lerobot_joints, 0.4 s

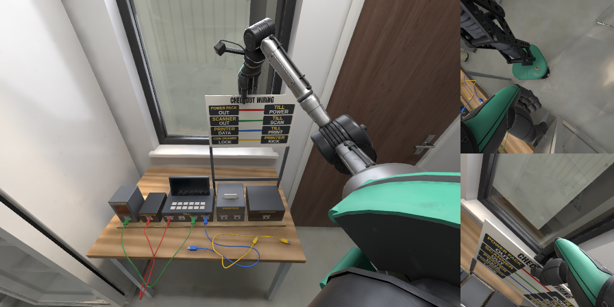R joints 75 50 -34 83 42 -102 32, 562 -405 1367, 2 -4 -100, 91 -42 4, 0, tips 16 42 124, 21 54 125, 5 53 125, -12 53 121, -27 53 109. L joints 35 78 -49 104 -99 82 61, 384 417 1034, 43 32 -85, 67 52 53, 30, tips 15 -24 124, 21 -69 125, 4 -70 125, -12 -70 122, -28 -72 109. Torso joints 453. Base. Head -32 34. Camera 76 -46 1530, 70 -43 -57, -52 -85 0
{"right_j1.pos": 74.9, "right_j2.pos": 49.6, "right_j3.pos": -34.2, "right_j4.pos": 83.3, "right_j5.pos": 41.9, "right_j6.pos": -101.6, "right_j7.pos": 32.2, "right_grip.pos": 0, "right_thumb_x.pos": 15.7, "right_thumb_y.pos": 41.7, "right_thumb_z.pos": 124.2, "right_index_x.pos": 21.0, "right_index_y.pos": 54.3, "right_index_z.pos": 125.4, "right_middle_x.pos": 5.3, "right_middle_y.pos": 53.4, "right_middle_z.pos": 125.4, "right_ring_x.pos": -11.7, "right_ring_y.pos": 52.6, "right_ring_z.pos": 120.9, "right_little_x.pos": -26.9, "right_little_y.pos": 53.3, "right_little_z.pos": 108.6, "left_j1.pos": 35.4, "left_j2.pos": 77.6, "left_j3.pos": -49.5, "left_j4.pos": 104.3, "left_j5.pos": -98.8, "left_j6.pos": 81.8, "left_j7.pos": 60.5, "left_grip.pos": 31, "left_thumb_x.pos": 15.2, "left_thumb_y.pos": -24.2, "left_thumb_z.pos": 123.9, "left_index_x.pos": 21.0, "left_index_y.pos": -69.3, "left_index_z.pos": 125.0, "left_middle_x.pos": 4.3, "left_middle_y.pos": -69.5, "left_middle_z.pos": 125.2, "left_ring_x.pos": -12.3, "left_ring_y.pos": -69.9, "left_ring_z.pos": 121.5, "left_little_x.pos": -27.5, "left_little_y.pos": -72.0, "left_little_z.pos": 109.3, "t1.pos": 452.9, "forward.pos": 0.0, "left.pos": 0.0, "turn_left.pos": 0.0, "pan.pos": -31.6, "tilt.pos": 34.4}

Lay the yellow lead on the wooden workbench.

{"right_j1.pos": 72.4, "right_j2.pos": 51.0, "right_j3.pos": -33.2, "right_j4.pos": 85.8, "right_j5.pos": 42.5, "right_j6.pos": -100.5, "right_j7.pos": 33.6, "right_grip.pos": 0, "right_thumb_x.pos": 20.1, "right_thumb_y.pos": 73.5, "right_thumb_z.pos": 108.2, "right_index_x.pos": 19.2, "right_index_y.pos": 31.7, "right_index_z.pos": 113.3, "right_middle_x.pos": 4.5, "right_middle_y.pos": 44.4, "right_middle_z.pos": 120.5, "right_ring_x.pos": -12.0, "right_ring_y.pos": 49.7, "right_ring_z.pos": 119.3, "right_little_x.pos": -26.9, "right_little_y.pos": 53.4, "right_little_z.pos": 108.6, "left_j1.pos": 35.4, "left_j2.pos": 77.6, "left_j3.pos": -49.5, "left_j4.pos": 104.3, "left_j5.pos": -98.8, "left_j6.pos": 81.8, "left_j7.pos": 60.5, "left_grip.pos": 32, "left_thumb_x.pos": 15.3, "left_thumb_y.pos": -23.9, "left_thumb_z.pos": 123.9, "left_index_x.pos": 21.0, "left_index_y.pos": -69.5, "left_index_z.pos": 125.0, "left_middle_x.pos": 4.5, "left_middle_y.pos": -69.9, "left_middle_z.pos": 125.2, "left_ring_x.pos": -12.3, "left_ring_y.pos": -69.4, "left_ring_z.pos": 121.6, "left_little_x.pos": -27.6, "left_little_y.pos": -71.4, "left_little_z.pos": 109.3, "t1.pos": 452.9, "forward.pos": 0.0, "left.pos": 0.0, "turn_left.pos": 0.0, "pan.pos": -31.5, "tilt.pos": 34.4}
